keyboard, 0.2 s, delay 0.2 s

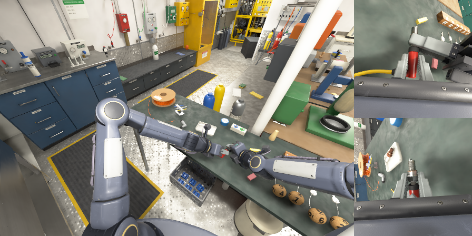R 270 576 412, -13 61 78, 50 72 -48, 20. L 234 578 394, 81 57 14, 49 -54 -68, 20. Base. Camera 652, 0 67 75, 100 0 0

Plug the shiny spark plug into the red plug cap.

R> d4 w3 x20 L> x20
